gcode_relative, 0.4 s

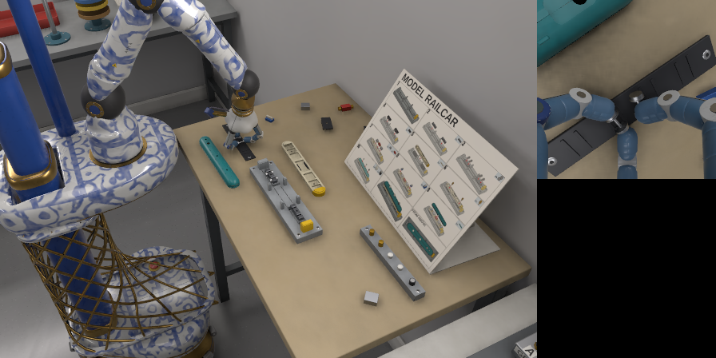R 396 -63 10, -1 32 -95, 86 49 16, 21, tips 0 -20 132, 14 8 131, -16 10 132. Base. Camera 9 -1216 950, 28 69 -67, 91 -41 -3

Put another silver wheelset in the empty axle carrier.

G91 G1 X0.1 Y0.1 Z14.5 A0.0 B0.0 C0.0 S17.6
